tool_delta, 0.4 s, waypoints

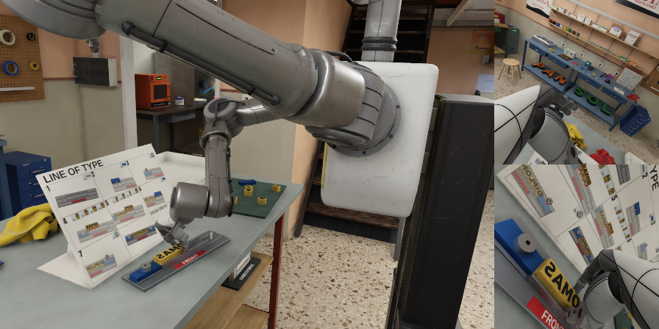R -168 495 893, 24 89 38, -81 -2 58, 13, tips 15 30 134, 17 71 135, 7 48 68, -11 47 60. L -270 -46 823, -18 57 80, 95 -11 29, 104, tips 9 10 133, 25 -112 135, 6 -113 135, -11 -113 131. Base. Camera 542, 1 27 96, 100 -4 0

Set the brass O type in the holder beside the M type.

R504500500500500500487t502518495i502483495r500500500 L500500500 B500500500
